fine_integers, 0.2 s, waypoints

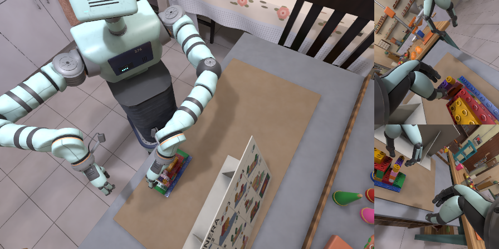R 547 -288 151, 0 0 -100, 100 -2 0, 29, tips 12 18 105, 18 59 105, 4 60 105. L 612 -135 127, 3 -3 -100, -43 90 -4, 28, tips 12 -19 104, 17 -60 106, 3 -60 106. Base. Camera 802 -76 819, -41 17 -90, 50 86 -6
54711,-28799,15067,-22427,-21955,43,2865,1243,1840,10460,1800,5938,10512,376,5992,10509,61181,-13549,12654,-6866,30456,-588,2791,1229,-1932,10432,1717,-5956,10554,326,-6010,10566,0,0,0

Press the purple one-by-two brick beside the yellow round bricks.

54726,-28798,15040,-22432,-21961,53,2874,1244,1851,10461,1797,5944,10510,379,5999,10506,61136,-13561,13355,-6868,30464,-601,2885,1244,-1832,10430,1713,-6033,10551,330,-6059,10562,-7,-24,-3
